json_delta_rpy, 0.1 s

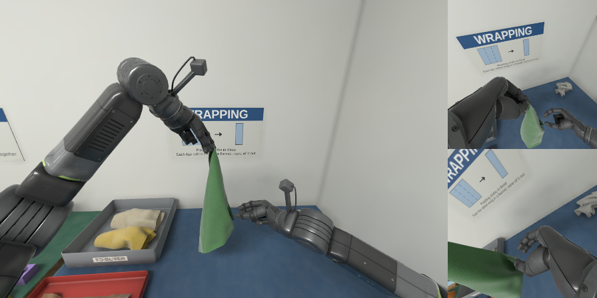R 529 -85 1072, 32 87 -38, 88 -42 -21, 20, tips 15 29 124, 23 64 125, 6 64 125, -10 40 67, -21 39 60. L 527 14 1298, 0 -50 -86, -100 -1 0, 0, tips 18 -47 123, 25 -52 126, 5 -38 120, -10 -43 56, -22 -42 51. Base. Head -3 16. Camera 106 -6 1432, 95 -5 -31, -5 -100 0

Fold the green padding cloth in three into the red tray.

{}
